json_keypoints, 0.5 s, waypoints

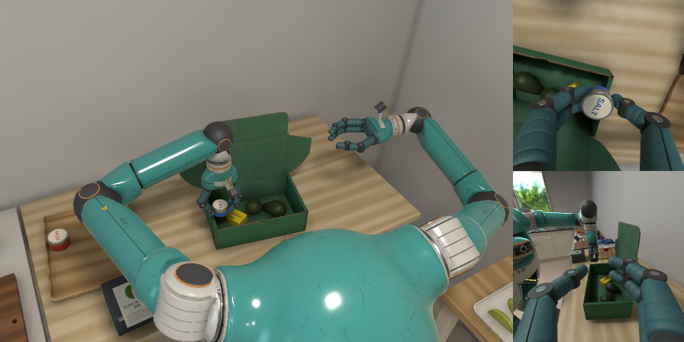R 471 -229 272, 0 100 -8, 100 0 -1, 30, tips 0 -24 145, 12 22 146, -12 23 147. L 436 98 136, 0 0 -100, -19 98 0, 33, tips 0 26 145, 12 -22 146, -12 -27 147. Base. Camera -389 269 1028, 71 -23 -67, -28 -96 3
{"right": {"points": [470.9, -348.9, 282.1, 446.2, -229.3, 272.2, 495.7, -229.4, 271.7], "thumb": [0.0, -24.0, 145.3], "index": [11.5, 22.4, 146.3], "middle": [-11.5, 22.9, 146.7]}, "left": {"points": [436.2, 98.3, 255.9, 431.0, 124.2, 135.9, 441.1, 72.3, 135.9], "thumb": [0.0, 25.6, 145.2], "index": [11.5, -22.1, 146.2], "middle": [-11.5, -26.6, 146.6]}, "base": [0.0, 0.0, 0.000]}

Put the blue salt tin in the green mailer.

{"right": {"points": [470.8, -349.1, 282.1, 446.1, -229.5, 272.2, 495.8, -229.6, 271.7], "thumb": [0.0, -23.9, 145.3], "index": [11.5, 22.7, 146.4], "middle": [-11.5, 22.8, 146.2]}, "left": {"points": [449.2, 20.3, 196.4, 446.2, 39.0, 76.4, 452.3, 1.3, 76.5], "thumb": [0.0, 10.9, 141.1], "index": [11.5, -12.2, 143.3], "middle": [-11.5, -12.6, 142.6]}}
